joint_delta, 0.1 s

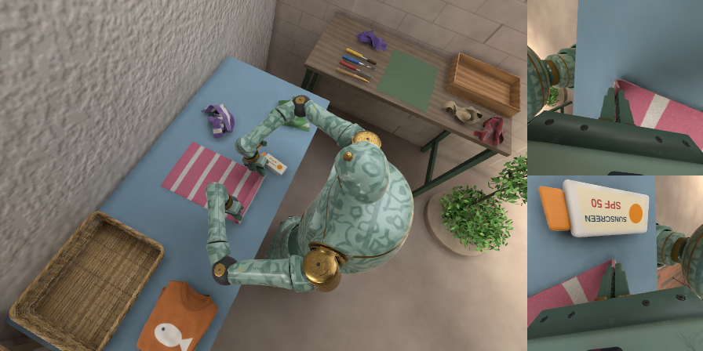R joints 90 27 -105 89 139 -103 1, 409 -127 35, -49 0 -87, -87 0 49, 3. L joints 71 26 -77 88 137 -130 19, 411 121 36, -50 0 -87, 87 0 -50, 4. Torso joints 275. Base. Camera 295 417 1148, 8 -43 -90, -90 -42 12

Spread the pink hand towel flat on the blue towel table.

R487472496424558458470497 L510472484422548474475496 B500500500
